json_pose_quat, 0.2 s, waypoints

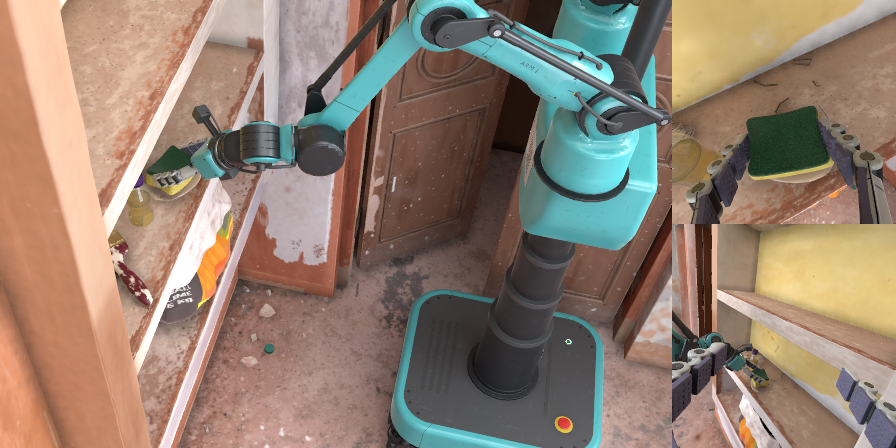R 534 -84 1443, 67 74 -7, 74 -67 -4, 116. L 773 278 1109, 73 -24 -64, -31 -95 0, 75. Camera 291 1402 2373, 9 -64 -76, -98 -21 6
{"right": {"position": [0.534, -0.084, 1.443], "rotation": [0.291, -0.675, -0.283, -0.616], "gripper": 0.116}, "left": {"position": [0.773, 0.278, 1.109], "rotation": [0.067, 0.896, -0.140, 0.417], "gripper": 0.075}}

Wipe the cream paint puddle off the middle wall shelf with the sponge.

{"left": {"position": [0.761, 0.270, 1.102], "rotation": [0.067, 0.895, -0.140, 0.418], "gripper": 0.074}}
